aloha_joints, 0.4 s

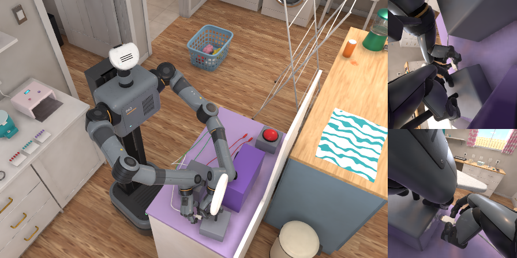R joints 86 37 -108 86 -131 73 -19, 604 -121 883, 41 15 -90, 38 -92 2, 6, tips 27 30 108, 25 59 110, 6 44 65, -13 40 58. L joints 67 19 -63 46 -91 51 66, 679 -79 943, 68 -6 -73, 50 77 40, 15, tips 17 -24 107, 26 -66 109, 6 -44 75, -13 -40 67. Torso joints 725. Base. Camera 1042 -641 2421, -42 47 -78, 74 67 1
[1.177, 0.326, -1.106, 0.796, -1.580, 0.896, 1.160, 0.15, 0.017, -0.024, 0.107, 0.026, -0.066, 0.109, 0.006, -0.044, 0.075, -0.013, -0.040, 0.067, 1.498, 0.643, -1.886, 1.496, -2.282, 1.268, -0.331, 0.06, 0.027, 0.030, 0.108, 0.025, 0.059, 0.110, 0.006, 0.044, 0.065, -0.013, 0.040, 0.058, 0.725, 0.000, 0.000, 0.000]

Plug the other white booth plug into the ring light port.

[1.174, 0.312, -1.118, 0.773, -1.595, 0.882, 1.154, 0.21, 0.017, -0.024, 0.107, 0.027, -0.078, 0.112, 0.006, -0.044, 0.075, -0.013, -0.041, 0.067, 1.493, 0.640, -1.885, 1.481, -2.285, 1.259, -0.336, 0.00, 0.030, 0.054, 0.095, 0.023, 0.036, 0.093, 0.006, 0.044, 0.065, -0.013, 0.040, 0.058, 0.725, 0.000, 0.000, 0.000]
